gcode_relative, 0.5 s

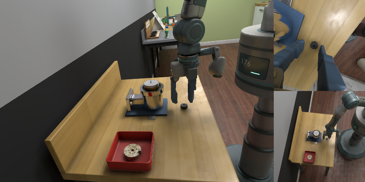R 500 59 44, 0 0 -100, -97 24 1, 45. Base. Camera 798 567 389, -18 -88 -45, -96 26 -14

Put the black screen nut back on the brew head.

G91 G1 X2.2 Y-1.1 Z-19.2 A-0.3 B-0.5 C0.1 S38.3
